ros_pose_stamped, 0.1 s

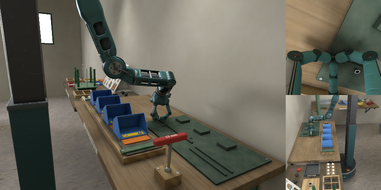R 457 1 864, 0 0 -100, -13 -99 0, 12, tips 0 -15 136, 12 7 136, -12 7 136. Base. Camera -74 -758 1242, 47 84 -26, 88 -48 4
pose: {position: {x: 0.4572, y: 0.0010, z: 0.8638}, orientation: {x: 0.998, y: -0.067, z: 0.000, w: 0.002}}
gripper: {position: 0.0122}
thumb: {thumb_x: 0.0000, thumb_y: -0.0147, thumb_z: 0.1361}
index: {index_x: 0.0123, index_y: 0.0071, index_z: 0.1364}
middle: {middle_x: -0.0123, middle_y: 0.0071, middle_z: 0.1362}
base: {forward: 0.0000, left: 0.0000, turn_left: 0.000}

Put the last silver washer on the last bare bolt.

pose: {position: {x: 0.4569, y: 0.0007, z: 0.8638}, orientation: {x: 0.998, y: -0.067, z: 0.000, w: 0.002}}
gripper: {position: 0.0180}
thumb: {thumb_x: 0.0000, thumb_y: -0.0169, thumb_z: 0.1361}
index: {index_x: 0.0143, index_y: 0.0083, index_z: 0.1365}
middle: {middle_x: -0.0144, middle_y: 0.0084, middle_z: 0.1363}
